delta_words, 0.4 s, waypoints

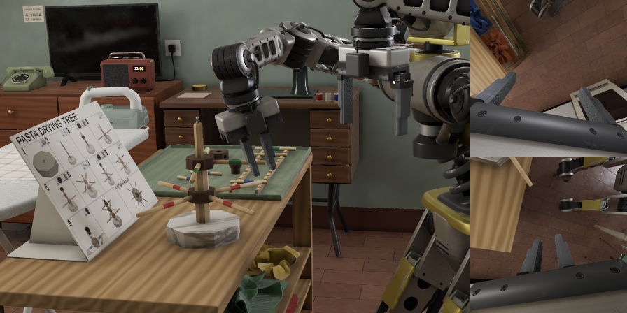R 37 375 1430, 24 97 8, 92 -26 31, 24. L 210 256 1230, 0 100 0, 58 0 -81, 110. Base. Camera 1391, -1 24 97, 100 4 0

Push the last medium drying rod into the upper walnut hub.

R away 2 tipaway 0 L away 2 tipaway 0 B500500401
